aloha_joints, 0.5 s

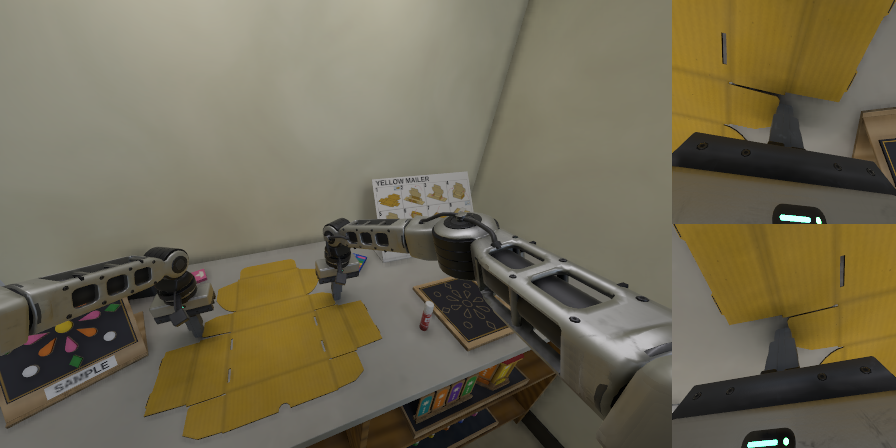R joints 84 21 -107 50 -81 70 -150, 580 -186 795, 0 2 -100, 1 100 2, 0. L joints 84 18 -110 49 102 -69 29, 581 172 792, 0 -3 -100, 0 100 -3, 0. Torso joints 379. Base. Camera 126 -30 1280, 84 -29 -47, -32 -95 0
[1.467, 0.317, -1.915, 0.859, 1.772, -1.210, 0.515, 0.00, 1.457, 0.358, -1.875, 0.881, -1.408, 1.228, -2.622, 0.00, 0.379, 0.000, 0.000, 0.000]

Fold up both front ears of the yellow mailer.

[1.408, 0.440, -1.756, 0.873, 1.968, -1.156, 0.314, 0.00, 1.387, 0.478, -1.702, 0.892, -1.223, 1.175, -2.819, 0.00, 0.380, 0.000, 0.000, 0.000]
